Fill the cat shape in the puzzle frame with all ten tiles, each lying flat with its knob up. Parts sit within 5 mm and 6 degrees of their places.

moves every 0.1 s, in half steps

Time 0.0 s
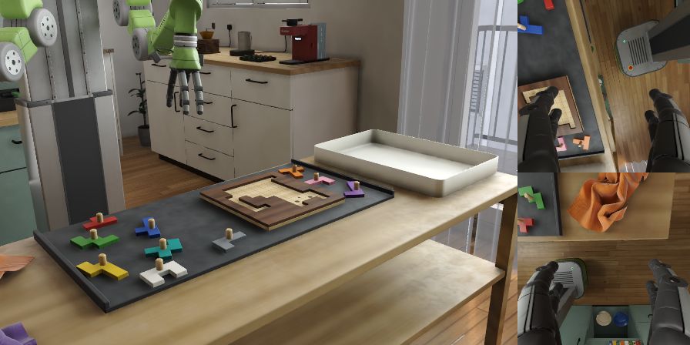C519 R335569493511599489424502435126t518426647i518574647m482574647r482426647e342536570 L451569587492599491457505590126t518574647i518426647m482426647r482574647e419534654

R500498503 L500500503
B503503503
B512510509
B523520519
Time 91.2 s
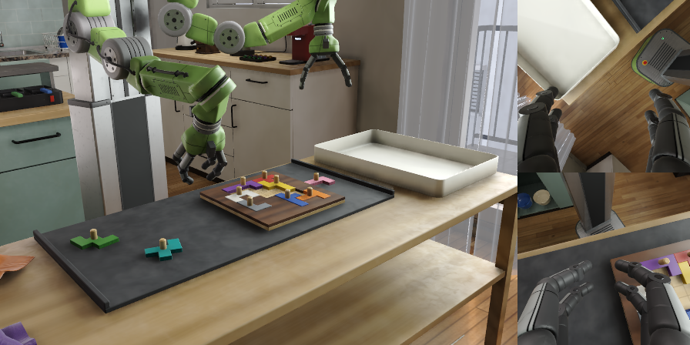C519 R461599538477586545589499546032t518476647i518524647m482524647r482476647e422534564 L553569663503599489400504506126t518574647i518426647m482426647r482574647e478531667

R416500419492466498500
R412500424494466497500
R408500429494468497500
R405502432494466497500
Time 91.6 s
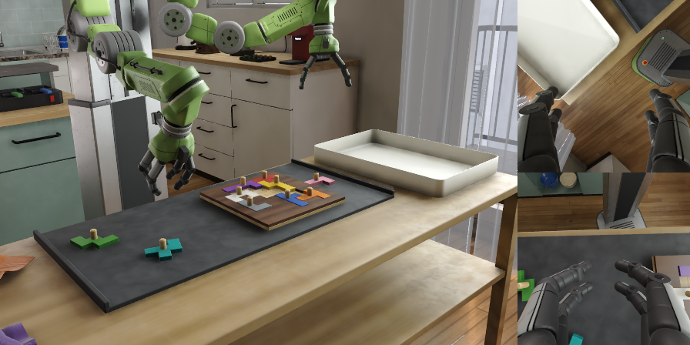C519 R444599522470589536576499565032t518476647i518524647m482524647r482476647e418531561 L553569663503599489400504506126t518574647i518426647m482426647r482574647e478531667

R407502431494466497500
R410500428494466497500
R414500427495468499500
R420502431496470498500
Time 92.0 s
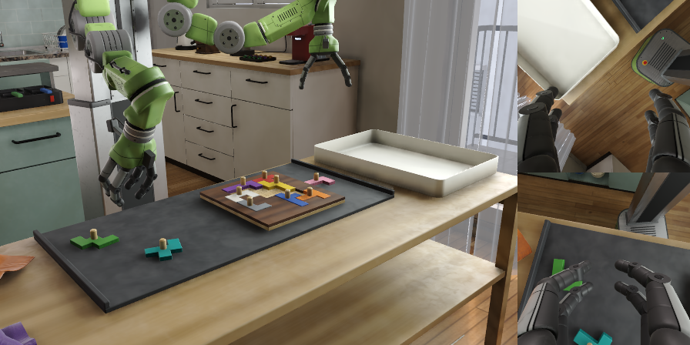C519 R426600508466590526559500581032t518476647i518524647m482524647r482476647e413530560 L553569663503599489400504506126t518574647i518426647m482426647r482574647e478531667

R431502436495472496500
R440504445495476496500
R454510457496482498500
R466518469497486499500
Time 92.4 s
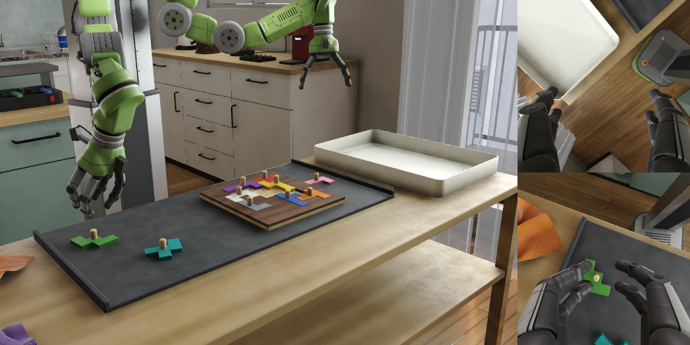C519 R413601496465592519545499589032t518476647i518524647m482524647r482476647e410531557 L553569663503599489400504506126t518574647i518426647m482426647r482574647e478531667

R480522482
R491520492
R496512498
hold
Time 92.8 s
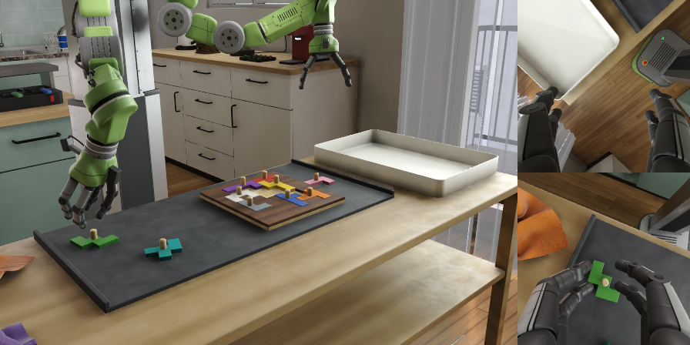C519 R411605494464592517542500591032t518476647i518524647m482524647r482476647e410533555 L553569663503599489400504506126t518574647i518426647m482426647r482574647e478531667

R498500501
Re500478500
Re502476499
hold
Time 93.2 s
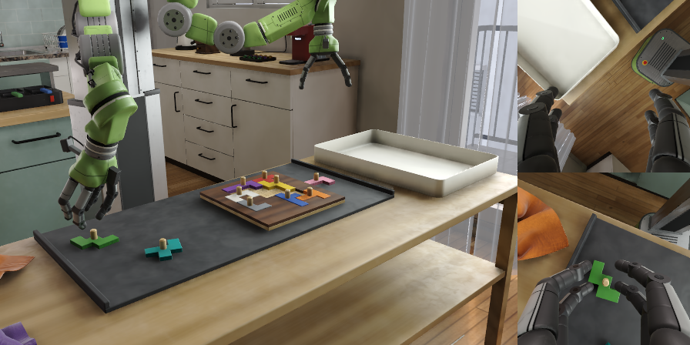C519 R411605494464592516542500591032t518476647i518524647m482524647r482476647e410532555 L553569663503599489400504506126t518574647i518426647m482426647r482574647e478531667

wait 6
R499498503
hold
hold
R501500502
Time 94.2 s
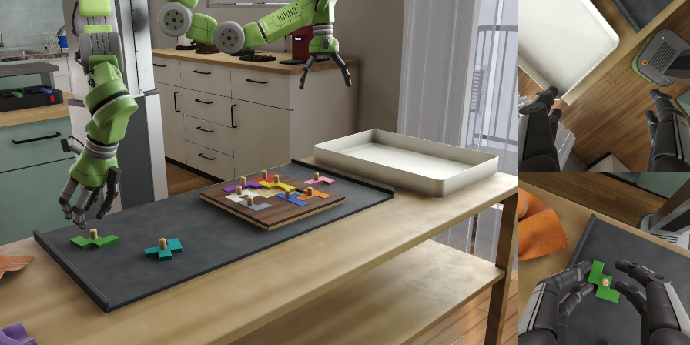C519 R411605494464592516542500591032t518476647i518524647m482524647r482476647e410531555 L553569663503599489400504506126t518574647i518426647m482426647r482574647e478531667

hold
R499502503t500504500i500497500m500497500r500503500
R498510504499498498500t500506500i500495500m500495500r500506500
R498522504t500506500i500495500m500495500
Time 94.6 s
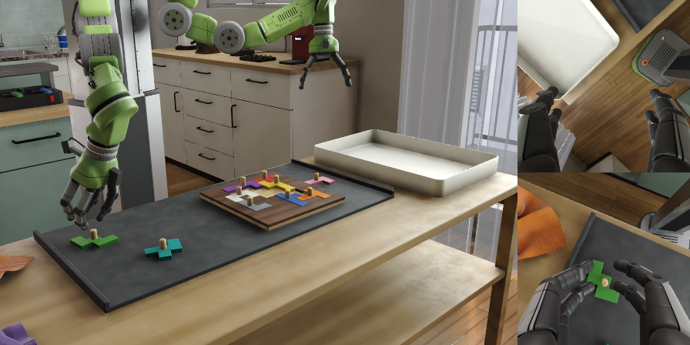C519 R411606494465592516542500591025t518480647i518521647m482521647r482479647e410532556 L553569663503599489400504506126t518574647i518426647m482426647r482574647e478531667

R498528504t500506500i500495500m500495500r500506500
R499528503t500506500i500495500m500495500r500506500
R499522503t500506500i500495500m500495500r500506500
R499516503t500506500i500495500m500495500r500506500
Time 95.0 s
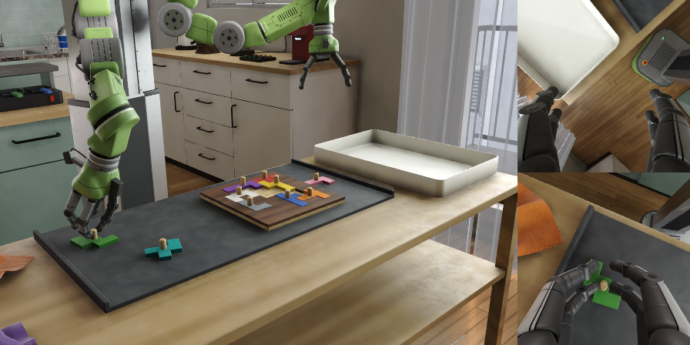C519 R411612494465592516541500591012t518487647i518516647m482516647r482486647e410534555 L553569663503599489400504506126t518574647i518426647m482426647r482574647e478531667

R499510503t500506500i500495500m500495500r500506500
Rt500506500i500495500m500495500r500506500
Rt500506500i500495500m500499500r500501500
Ri500495500r500500499
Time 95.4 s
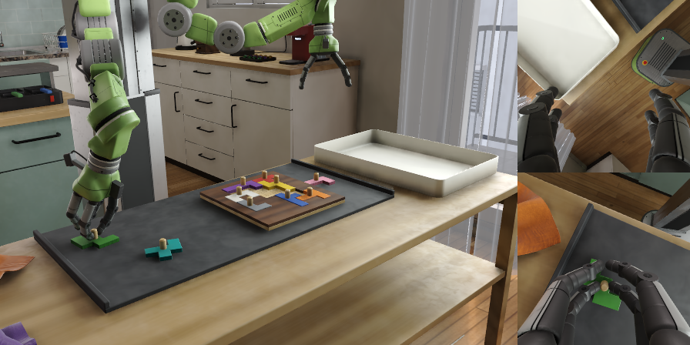C519 R411612494465592516541500591001t518494647i518511647m482514647r482488648e410535556 L553569663503599489400504506126t518574647i518426647m482426647r482574647e478531667

R498500501i500495500m500500499
Ri500494500
Rt500505498i500495498m500493498r500508498
Ri500495497r500509498
hold
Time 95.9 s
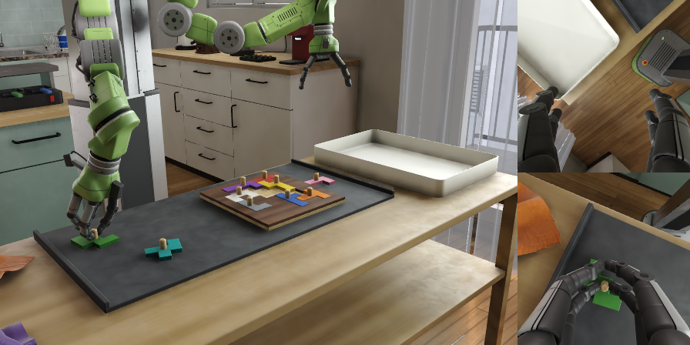C519 R411613494465592516541500591000t518496647i518508647m482513647r482488647e410535555 L553569663503599489400504506126t518574647i518426647m482426647r482574647e478531667

Rm500493498r500508497
Rt500504498r500507497
hold
R498496501
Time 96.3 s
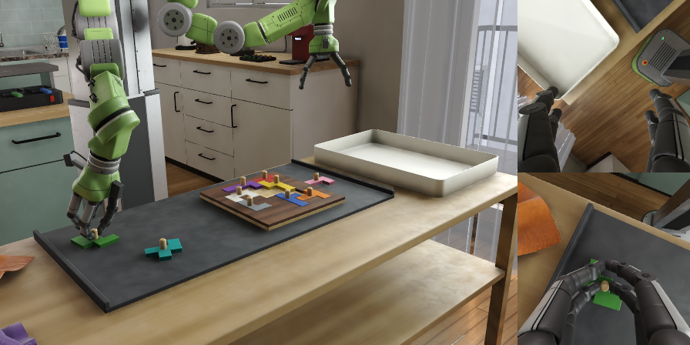C519 R411613494465592516541500591000t518496647i518509647m482514647r482489647e410535555 L553569663503599489400504506126t518574647i518426647m482426647r482574647e478531667

R498486501
R498472501t500503498
R499454503
R502440503502496499500
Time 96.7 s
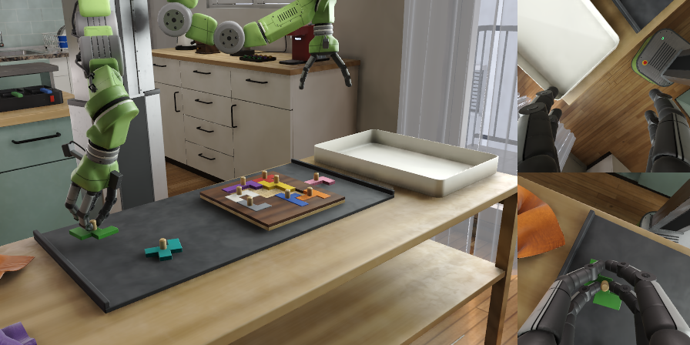C519 R411606495465592516541500591000t518496646i518509647m482514647r482489647e410533556 L553569663503599489400504506126t518574647i518426647m482426647r482574647e478531667

R514438508502488499500i500496498
R526446513503476501500
R537466520503468501500e509490523
R544486521503462501500e509510527 Le502498499
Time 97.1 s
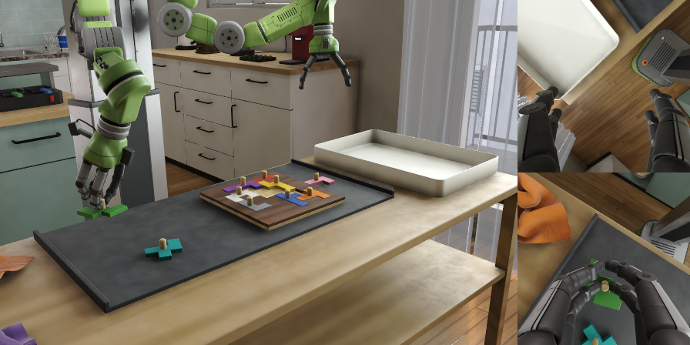C519 R417597497463592510524499597000t518496646i518509646m482514647r482489647e410528560 L553569663503599489400504506126t518574647i518426647m482426647r482574647e478531667

R548498523503460501500e508514526
R548500523504460502500
R548498523503460501500t500502498
R547500521503460501500
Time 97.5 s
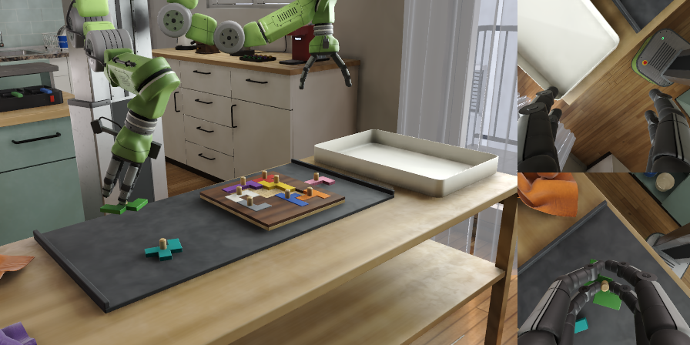C519 R427597501460592501496497600000t518496646i518509646m482514647r482489647e412530565 L553569663503599489400504506126t518574647i518426647m482426647r482574647e478531667

R546500524503458501500
R548500523503460501500t500503499
R548498523503460501500
R550498522503460501500
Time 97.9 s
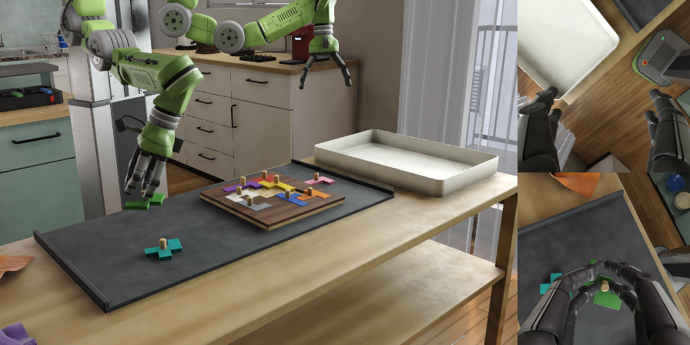C519 R437597505460591491467495594000t518496646i518508646m482514647r482489647e413530570 L553569663503599489400504506126t518574647i518426647m482426647r482574647e478531667

R548500523503460501500
R550500522501460502500
R549498525501460502500
R549498525501458502500
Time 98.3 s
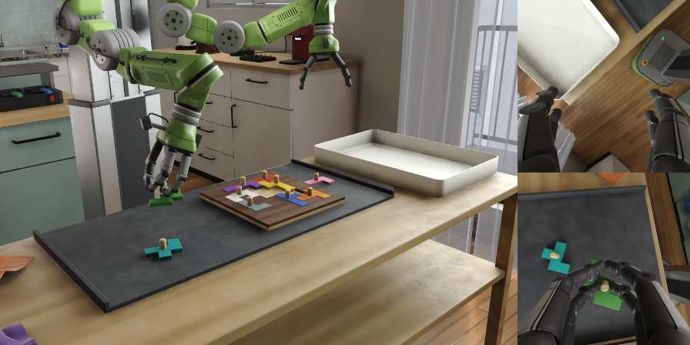C519 R448597510462591480442493581000t518496646i518508646m482514647r482489647e414530573 L553569663503599489400504506126t518574647i518426647m482426647r482574647e478531667

R549498525503458501500
R550500522501460502500i500497498
R551500524501460502500
R551500524501460502500t500502499
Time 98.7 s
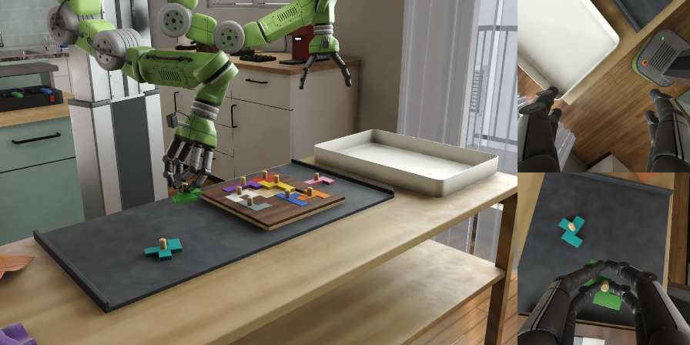C519 R459597514468590471421491561000t518496646i518509646m482514647r482489647e415531575 L553569663503599489400504506126t518574647i518426647m482426647r482574647e478531667

R550498526500460500500t500502499
R549498525500460500500
R549498525501458502500
R552500525501458502500
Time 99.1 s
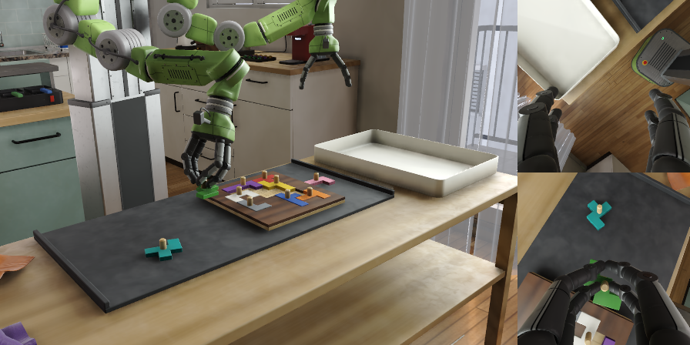C519 R470597519476590463407490536000t518496646i518509646m482514647r482489647e416531577 L553569663503599489400504506126t518574647i518426647m482426647r482574647e478531667

R550500526501460502500
R550500526501460502500
R550498526498460501500
R550498526498460501500
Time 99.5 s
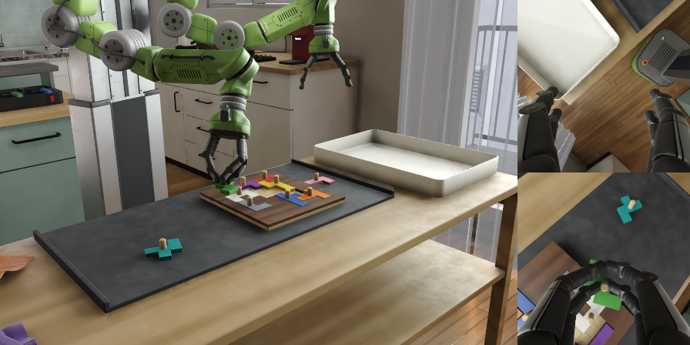C519 R481597524486589457401488508000t518496646i518509646m482514647r482489647e418531579 L553569663503599489400504506126t518574647i518426647m482426647r482574647e478531667

R550498526500460500500
R550500526501458502500
R550500526498458501500
R548500527498460501500
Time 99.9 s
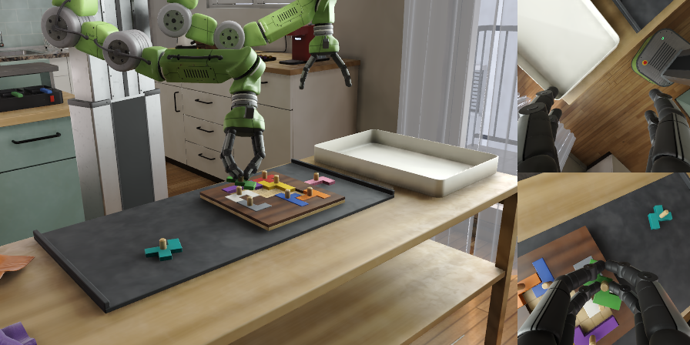C519 R492597530498589454403487479000t518496646i518509646m482514647r482489647e419532580 L553569663503599489400504506126t518574647i518426647m482426647r482574647e478531667

R548498527498460501500
R549498529498458501500
R549498529498458501500
R549500529500460500500
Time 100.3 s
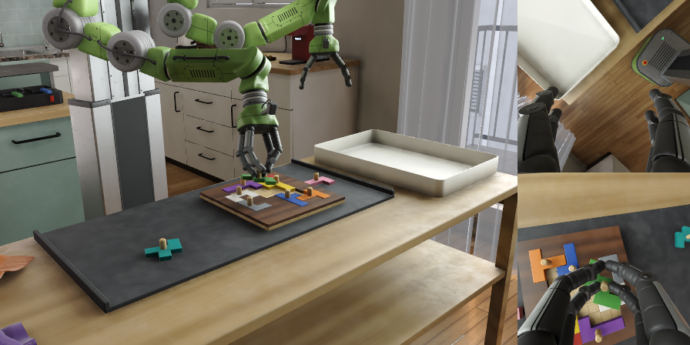C519 R503597536510588454413485453000t518496646i518509646m482514647r482489647e421532581 L553569663503599489400504506126t518574647i518426647m482426647r482574647e478531667

R548500527500460500500
R548498527497458499500
R546498527497460499500
R543498526498464501500
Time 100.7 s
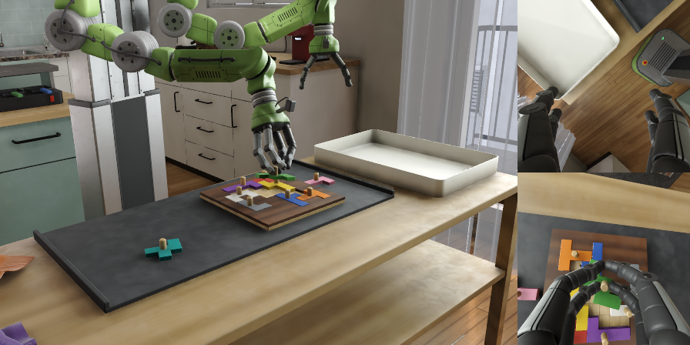C519 R513597541522588457430483431000t518496646i518509646m482514647r482489647e424533581 L553569663503599489400504506126t518574647i518426647m482426647r482574647e478531667

R539500524500466500500
R533508520499470498500
R522522515499478498500
R513532511500486500500
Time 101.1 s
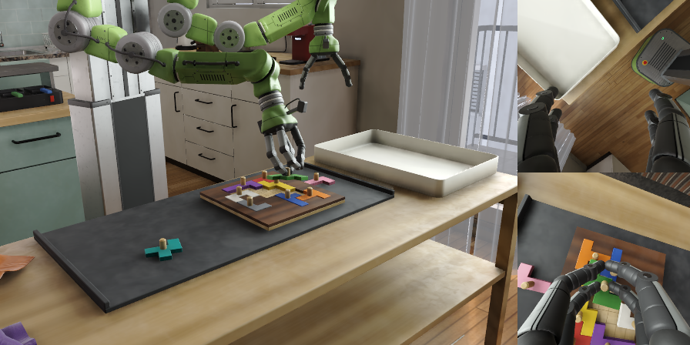C519 R520600545529587461444482419000t518496646i518509646m482514647r482489647e426533581 L553569663503599489400504506126t518574647i518426647m482426647r482574647e478531667

R506532506500492500500
R501524502
R498512501
hold
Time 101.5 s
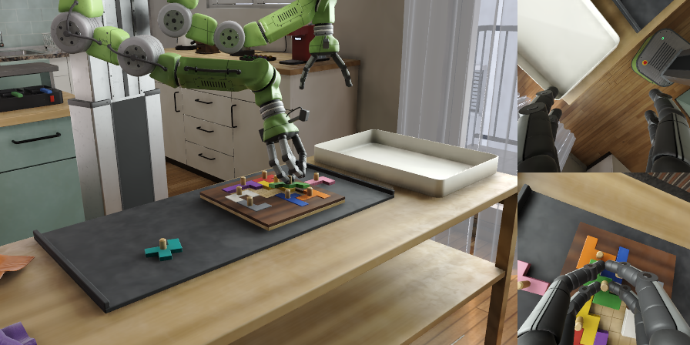C519 R521604546530587462446482418000t518496646i518509646m482514647r482489647e427535581 L553569663503599489400504506126t518574647i518426647m482426647r482574647e478531667

hold
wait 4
R496498498
hold
hold
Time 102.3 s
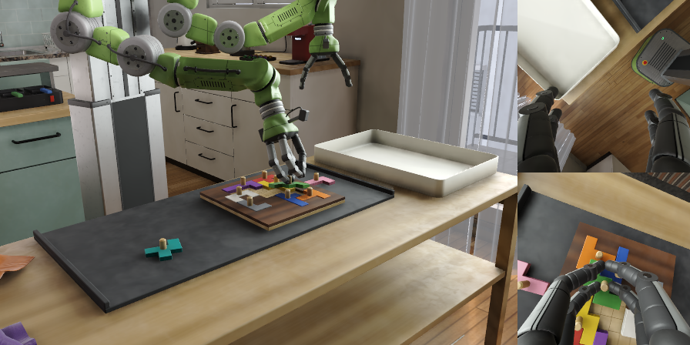C519 R521604546530587462446482418000t518496646i518509646m482514647r482489647e427535581 L553569663503599489400504506126t518574647i518426647m482426647r482574647e478531667

hold
hold
Ri500496499
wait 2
R496504500
R496508500498502501500
R496510500
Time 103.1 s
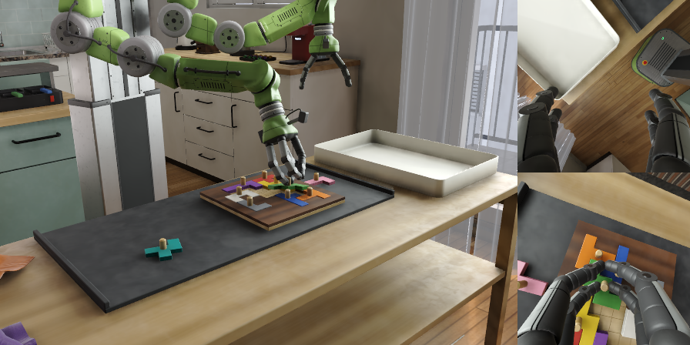C519 R520605546529587461445482418000t518496646i518509646m482514647r482489647e427535581 L553569663503599489400504506126t518574647i518426647m482426647r482574647e478531667

R497506499
R496506500
R497506499
R498504501
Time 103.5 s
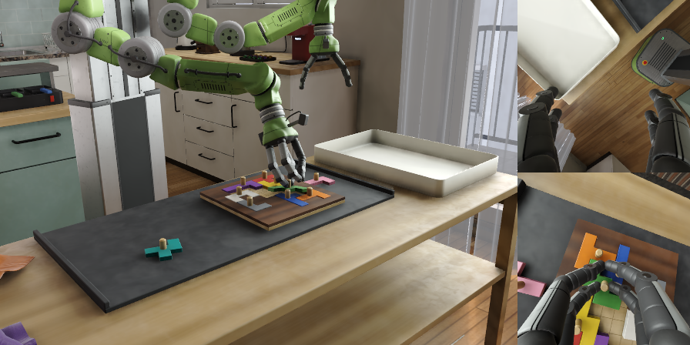C519 R520607546529587461445482418000t518496646i518509646m482514647r482489647e427536581 L553569663503599489400504506126t518574647i518426647m482426647r482574647e478531667

R499502503
R500502504
R498502504
R497504499506500499500
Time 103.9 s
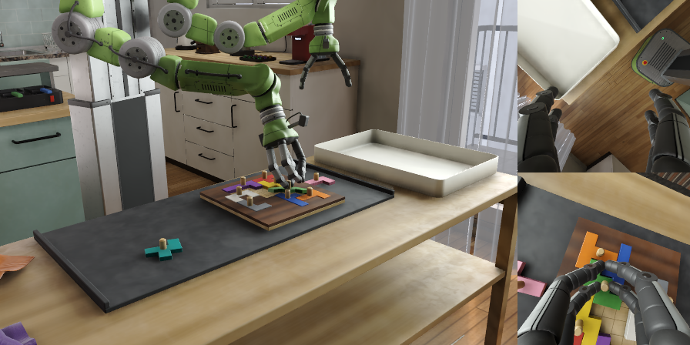C519 R520608546529587461445481418000t518496646i518509646m482514647r482489647e427536582 L553569663503599489400504506126t518574647i518426647m482426647r482574647e478531667

R497504495514500496500
R498506492520500498500
R499506491520500498500
R499506491520500498500
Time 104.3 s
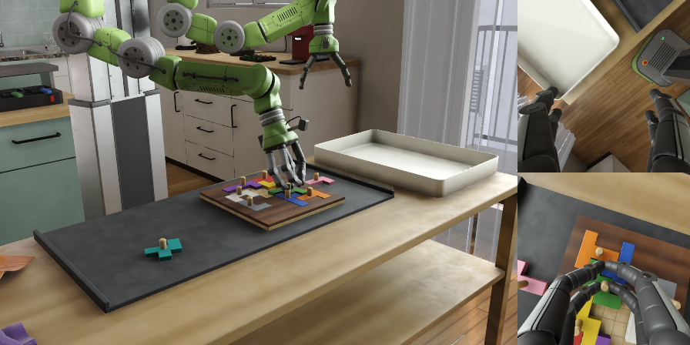C519 R520609545530591472445493417000t518496646i518509646m482514647r482489647e428536580 L553569663503599489400504506126t518574647i518426647m482426647r482574647e478531667

R499504491517500497500
R499502494511500498500
hold
hold
